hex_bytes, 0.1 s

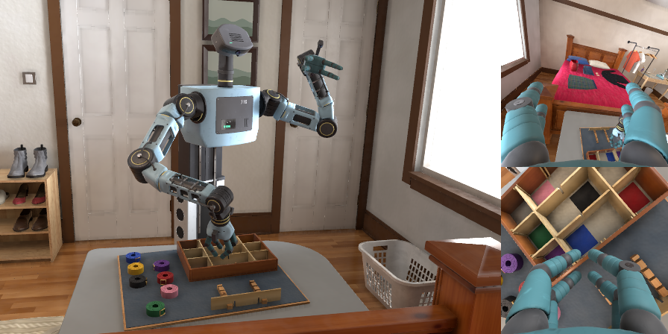R -74 626 1353, 2 93 37, 94 11 -33, 9, tips 19 -12 131, 19 13 131, -19 12 131, -19 -13 131. L 261 29 1647, 12 13 -98, -97 -21 -15, 112, tips 19 66 131, 19 -66 131, -19 -66 131, -19 66 131. Base. Camera 739, 1 24 97, 100 -4 0

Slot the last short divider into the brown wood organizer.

7A88917DF7C07B88D1EB8800800800800800800800800800800800800800800800800800800000800800800800800800800800800800800800800800800
